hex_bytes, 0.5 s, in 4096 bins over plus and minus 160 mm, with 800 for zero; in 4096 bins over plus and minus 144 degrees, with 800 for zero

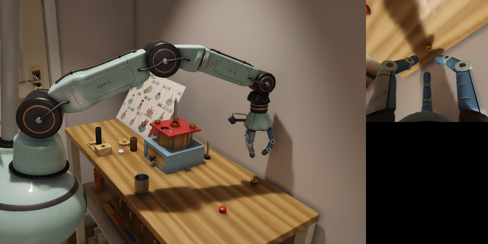R 286 503 1051, 6 100 -4, 58 0 81, 41, tips 0 -28 147, 24 14 147, -24 14 147. Base. Camera 641, 2 36 93, 100 -5 0

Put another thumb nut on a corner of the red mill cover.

801832A43800800800B78800800800800800800800800800800800800
